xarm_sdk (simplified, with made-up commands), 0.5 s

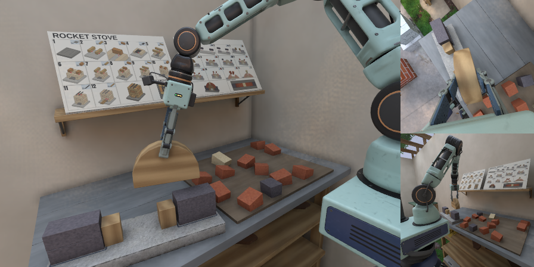R 465 310 1029, 12 28 -95, 93 -36 2, 49. Base. Camera -68 524 1222, 81 -51 -27, -54 -84 -5
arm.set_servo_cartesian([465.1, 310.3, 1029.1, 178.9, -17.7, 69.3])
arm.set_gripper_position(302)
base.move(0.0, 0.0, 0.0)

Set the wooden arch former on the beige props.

arm.set_servo_cartesian([435.5, 397.6, 1020.8, 179.2, -18.1, 78.0])
arm.set_gripper_position(245)
base.move(0.1, 0.0, 0.0)
